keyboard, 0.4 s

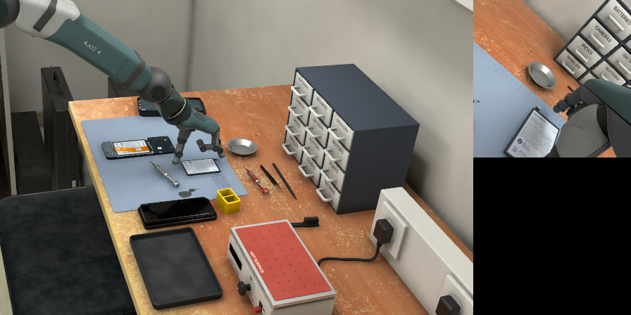R 1 875 1392, 2 100 4, 94 -4 34, 64, tips 15 -7 124, 15 101 125, 6 44 74. Camera 910, 5 53 85, 100 -10 0

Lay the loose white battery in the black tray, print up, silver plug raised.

> d4 f22 w2 k1 j2 x1
